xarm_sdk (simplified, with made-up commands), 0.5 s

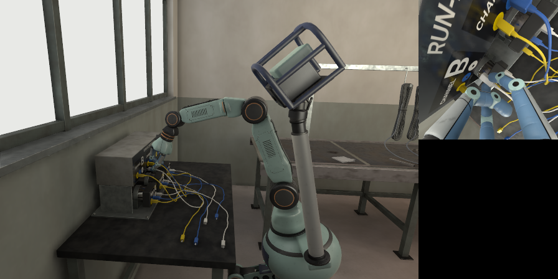R 569 -68 181, 42 2 -91, -91 -3 -42, 19, tips 0 28 102, 12 2 148, -11 1 148. Base. Camera 253 1047 599, 5 -97 -24, -100 -6 3
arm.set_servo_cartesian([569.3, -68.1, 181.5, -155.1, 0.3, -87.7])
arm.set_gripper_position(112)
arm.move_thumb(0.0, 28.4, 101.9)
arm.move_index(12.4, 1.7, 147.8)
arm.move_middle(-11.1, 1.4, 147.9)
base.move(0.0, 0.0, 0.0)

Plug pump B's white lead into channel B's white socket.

arm.set_servo_cartesian([576.7, -68.1, 179.5, -154.9, 0.4, -88.1])
arm.set_gripper_position(25)
arm.move_index(-4.9, -1.5, 139.9)
arm.move_middle(5.4, -0.5, 140.3)
